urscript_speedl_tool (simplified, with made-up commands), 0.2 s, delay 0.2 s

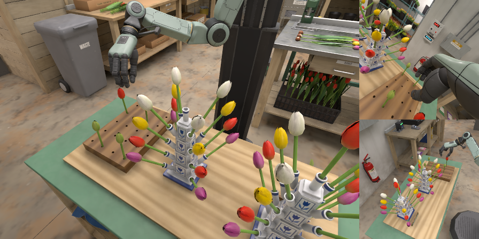R -200 371 656, -4 96 -27, -27 -28 -92, 42, tips 19 26 149, 31 87 150, 8 87 150, -13 49 79. Camera 1431, -1 66 76, 100 2 0

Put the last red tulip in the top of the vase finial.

speedl(in_tool([-0.129, -0.097, 0.033, -0.15, 0.02, -0.03]), a=5)
rq_move(163)
set_thumb([0.000, 0.000, 0.000])
set_index([0.000, 0.000, 0.000])
set_middle([0.000, 0.000, 0.000])
set_ring([0.000, 0.000, 0.000])
